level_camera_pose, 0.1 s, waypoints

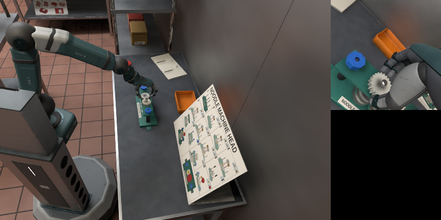R -49 782 820, 0 100 0, 97 0 24, 47, tips 15 16 124, 24 78 125, 6 78 125. Base. Camera 883, 5 73 68, 100 -7 0
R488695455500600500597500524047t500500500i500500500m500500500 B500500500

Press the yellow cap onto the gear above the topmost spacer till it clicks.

R488688455500600500597500524036t500506500i500496500m500496500
